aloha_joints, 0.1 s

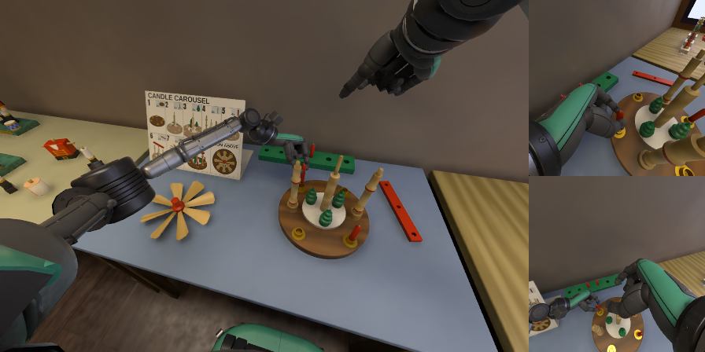R joints 88 34 -56 119 50 -105 114, 502 -43 394, 32 47 -83, 81 -59 -2, 22, tips 15 21 124, 15 72 126, 6 44 75, -10 41 66, -22 39 60. L joints 64 29 -61 67 101 -56 -4, 576 24 114, -37 -50 -78, -81 58 1, 4, tips 15 -32 124, 16 -56 126, 6 -45 63, -10 -42 56, -22 -41 51. Torso joints 264. Base. Head 15 41. Camera 127 21 538, 66 19 -72, 25 -97 -3
[1.121, 0.504, -1.063, 1.168, 1.764, -0.983, -0.074, 0.04, 0.015, -0.032, 0.124, 0.016, -0.056, 0.126, 0.006, -0.045, 0.063, -0.010, -0.042, 0.056, -0.022, -0.041, 0.051, 1.543, 0.592, -0.981, 2.074, 0.866, -1.828, 1.983, 0.23, 0.015, 0.021, 0.124, 0.015, 0.072, 0.126, 0.006, 0.044, 0.075, -0.010, 0.041, 0.066, -0.022, 0.039, 0.060, 0.264, 0.000, 0.000, 0.000, 0.255, 0.710]

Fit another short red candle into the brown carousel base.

[1.119, 0.501, -1.063, 1.164, 1.762, -0.982, -0.083, 0.01, 0.016, -0.046, 0.120, 0.018, -0.043, 0.120, 0.006, -0.045, 0.063, -0.011, -0.043, 0.056, -0.021, -0.041, 0.052, 1.542, 0.593, -0.981, 2.073, 0.866, -1.827, 1.983, 0.23, 0.016, 0.021, 0.124, 0.015, 0.072, 0.126, 0.006, 0.043, 0.075, -0.010, 0.041, 0.066, -0.021, 0.039, 0.060, 0.264, 0.000, 0.000, 0.000, 0.256, 0.709]
